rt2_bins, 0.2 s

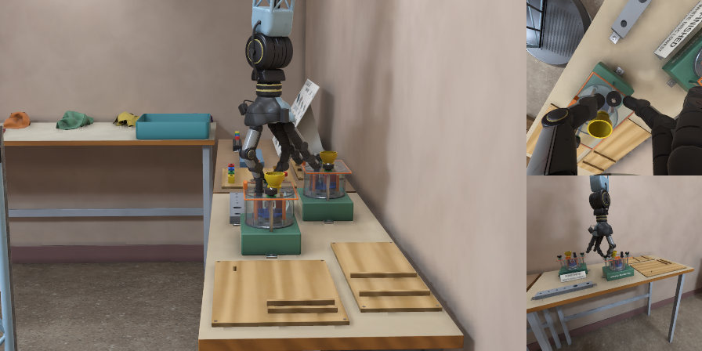R 552 -29 148, 0 0 -100, 94 34 0, 30, tips 0 -28 176, 30 121 160, 0 25 178, -30 119 162. Camera 5 -1648 484, 31 93 -20, 95 -31 0

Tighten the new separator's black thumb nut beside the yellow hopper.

0 128 128 127 128 128 127 217 128 130 128 128 128 128 128 125 128 128 128 128
